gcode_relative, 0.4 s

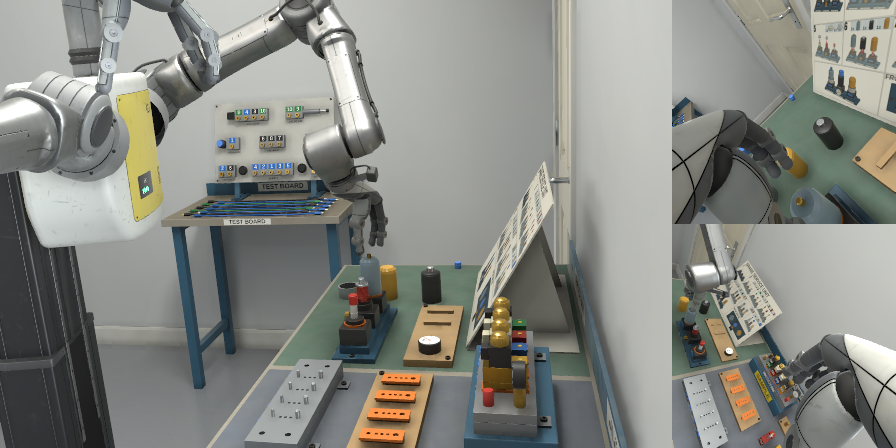R 264 -423 522, 0 0 -100, 94 34 0, 104, tips 9 -10 133, 25 112 135, 7 113 135, -11 113 131. L 525 66 160, 0 0 -100, -49 -87 0, 50, tips 13 -18 134, 25 -84 135, 7 -84 135, -11 -43 71. Base. Camera 464 -1282 535, 0 97 -24, 100 -2 -8

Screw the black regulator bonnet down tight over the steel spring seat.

T1 G91 G1 X-0.1 Y0.0 Z0.0
T2 G91 G1 X-1.0 Y0.2 Z-0.3 A0.0 B0.0 C46.6 S50.0
M100 (base) 0.0 0.1 0.0
